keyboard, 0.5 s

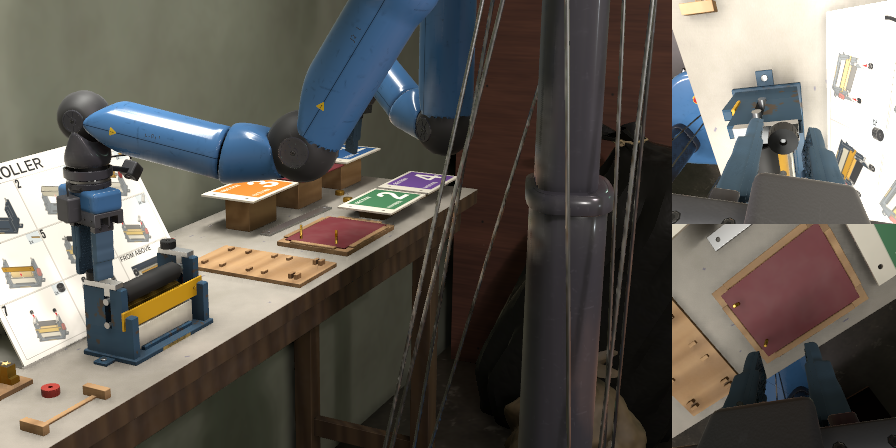R 10 429 2067, -8 99 11, 79 0 61, 36. L -357 487 1491, 0 100 -1, -71 0 71, 36. Camera 624, 0 27 96, 100 0 0

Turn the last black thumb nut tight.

L> a1 q63
